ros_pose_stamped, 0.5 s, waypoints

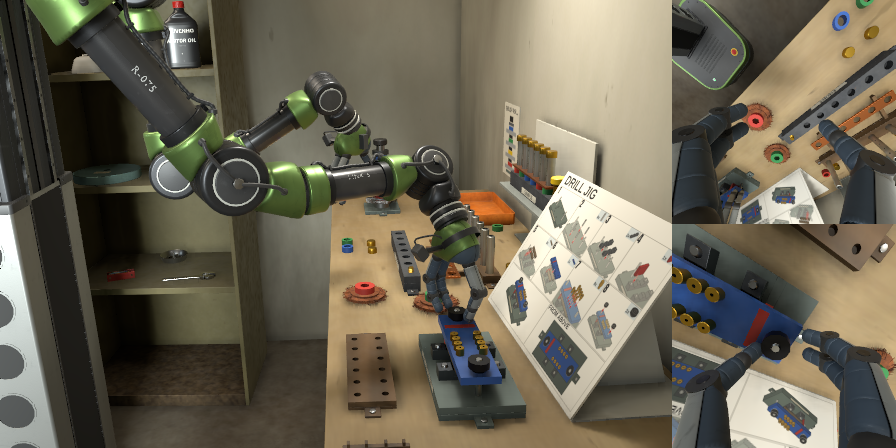R 627 -69 81, 1 -1 -100, -54 84 -1, 43, tips 0 -32 146, 12 28 147, -12 28 147. L 482 298 200, 0 0 -100, 77 64 0, 78, tips 0 48 146, 12 -47 147, -12 -47 147. Base. Camera 410 -1038 531, 2 96 -29, 100 -3 -4
right_pose: {position: {x: 0.6273, y: -0.0691, z: 0.0813}, orientation: {x: -0.279, y: 0.960, z: -0.003, w: 0.002}}
right_gripper: {position: 0.0425}
right_thumb: {thumb_x: 0.0000, thumb_y: -0.0318, thumb_z: 0.1460}
right_index: {index_x: 0.0115, index_y: 0.0278, index_z: 0.1466}
right_middle: {middle_x: -0.0115, middle_y: 0.0278, middle_z: 0.1467}
left_pose: {position: {x: 0.4818, y: 0.2978, z: 0.2005}, orientation: {x: 0.424, y: 0.905, z: 0.000, w: 0.002}}
left_gripper: {position: 0.0782}
left_thumb: {thumb_x: 0.0000, thumb_y: 0.0481, thumb_z: 0.1457}
left_index: {index_x: 0.0115, index_y: -0.0473, index_z: 0.1466}
left_middle: {middle_x: -0.0115, middle_y: -0.0471, middle_z: 0.1465}
base: {forward: 0.0000, left: 0.0000, turn_left: 0.000}

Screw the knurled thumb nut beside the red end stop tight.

right_pose: {position: {x: 0.6284, y: -0.0736, z: 0.0816}, orientation: {x: -0.350, y: 0.937, z: -0.001, w: 0.002}}
right_gripper: {position: 0.0382}
right_thumb: {thumb_x: 0.0000, thumb_y: -0.0269, thumb_z: 0.1451}
right_index: {index_x: 0.0115, index_y: 0.0284, index_z: 0.1467}
right_middle: {middle_x: -0.0115, middle_y: 0.0280, middle_z: 0.1467}
left_pose: {position: {x: 0.4818, y: 0.2975, z: 0.2006}, orientation: {x: 0.424, y: 0.905, z: -0.001, w: 0.002}}
left_gripper: {position: 0.0788}
left_thumb: {thumb_x: 0.0000, thumb_y: 0.0480, thumb_z: 0.1458}
left_middle: {middle_x: -0.0115, middle_y: -0.0475, middle_z: 0.1465}
base: {forward: -0.0001, left: -0.0001, turn_left: -0.001}
